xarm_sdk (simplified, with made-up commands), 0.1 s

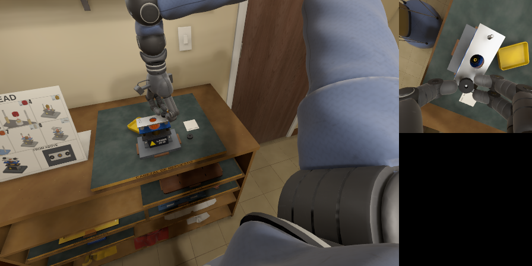R 626 -243 169, 0 0 -100, 99 11 0, 26, tips 0 -25 158, 15 24 160, -15 24 160. Base. Camera 123 -53 588, 58 -41 -70, -57 -82 0
arm.set_servo_cartesian([625.7, -242.9, 168.6, 180.0, 0.2, 96.4])
arm.set_gripper_position(148)
arm.move_thumb(0.0, -25.4, 158.3)
arm.move_index(15.2, 23.6, 159.9)
arm.move_middle(-15.2, 23.7, 160.0)
base.move(0.0, 0.0, 0.0)

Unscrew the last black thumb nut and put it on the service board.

arm.set_servo_cartesian([625.8, -243.1, 168.8, 179.9, 0.3, 96.4])
arm.set_gripper_position(147)
arm.move_thumb(0.0, -25.3, 158.3)
arm.move_index(15.2, 23.0, 159.8)
arm.move_middle(-15.2, 23.8, 159.9)
